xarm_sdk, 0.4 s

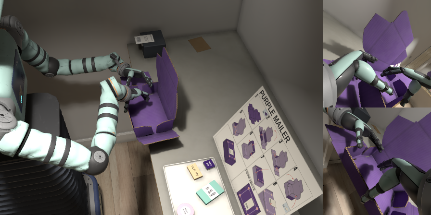R 479 43 907, 5 2 -100, 90 43 5, 81, tips 13 -12 103, 18 89 104, 3 90 105. L 505 127 934, -5 -100 0, -100 5 4, 81, tips 13 11 103, 18 -86 105, 4 -90 105. Base. Camera 392 -895 1956, 13 65 -75, 98 -21 0
right.set_servo_cartesian([478.7, 42.7, 907.3, 177.0, -0.1, 115.5])
right.set_gripper_position(850)
right.move_thumb(13.0, -11.8, 102.8)
right.move_index(17.8, 89.4, 103.9)
right.move_middle(3.4, 90.0, 105.2)
left.set_servo_cartesian([505.4, 127.4, 933.9, 95.5, -87.9, -8.5])
left.set_gripper_position(850)
left.move_thumb(12.8, 10.5, 103.2)
left.move_index(18.0, -85.7, 105.3)
left.move_middle(3.6, -89.9, 105.0)
base.move(0.0, 0.0, 0.0)

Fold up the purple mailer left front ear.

right.set_servo_cartesian([481.3, 43.1, 906.5, 176.8, -0.1, 115.5])
right.set_gripper_position(848)
right.move_thumb(12.7, -10.3, 103.5)
right.move_index(17.8, 90.4, 103.8)
right.move_middle(3.5, 89.8, 105.2)
left.set_servo_cartesian([503.9, 127.3, 921.7, -88.9, -86.2, -183.9])
left.set_gripper_position(847)
left.move_thumb(12.8, 10.5, 103.4)
left.move_index(18.2, -89.0, 103.9)
left.move_middle(-0.1, -91.6, 104.7)
base.move(-0.1, 0.0, 0.0)
